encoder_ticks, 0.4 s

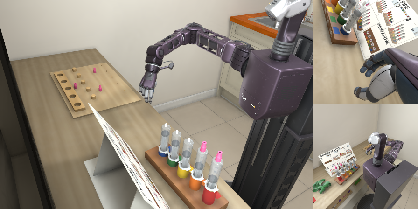R joints 99 77 -105 112 108 -49 -31, 440 -242 141, 1 1 -100, 53 85 1, 28, tips 12 19 104, 20 59 105, 5 60 105, -9 34 56, -18 33 50. Torso joints 631. Base. Camera 730 676 765, -27 -78 -56, -95 29 6
3172,2919,851,3319,3275,1489,1699,28,12,19,104,20,59,105,5,60,105,-9,34,56,-18,33,50,631,0,0,2048

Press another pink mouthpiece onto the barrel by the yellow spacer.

3086,2945,878,3106,3425,1427,1389,28,12,19,104,20,60,105,6,60,105,-9,34,55,-17,33,50,631,0,0,2048
